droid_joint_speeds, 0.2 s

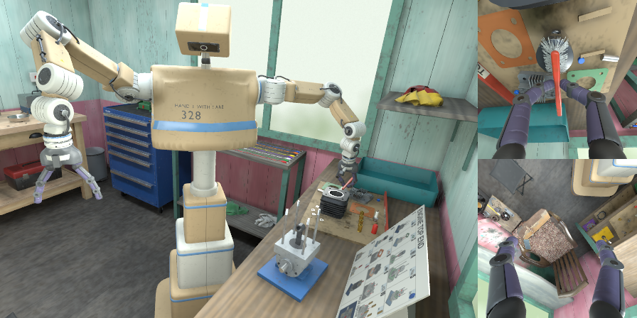R joints -41 140 19 106 -48 26 52, 372 -414 1128, 0 0 -100, 0 100 0, 126, tips 0 -74 146, 0 74 147. L joints 88 104 -129 87 -55 -14 114, 59 700 938, -18 24 -95, -78 -63 -2, 5, tips 0 11 145, 0 -11 146. Torso joints 664. Base. Camera 1118 -143 1519, -90 24 -36, 24 97 6

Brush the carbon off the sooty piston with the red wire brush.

[0.00, 0.00, 0.00, 0.00, 0.00, 0.00, 0.00, 0.00, 0.000, 0.000, 0.000, 0.000, 0.000, 0.000, -0.04, 0.05, 0.01, 0.11, 0.02, -0.10, 0.05, 1.00, 0.000, 0.000, 0.000, 0.000, 0.000, 0.000, 0.000, 0.000, 0.000, 0.00]
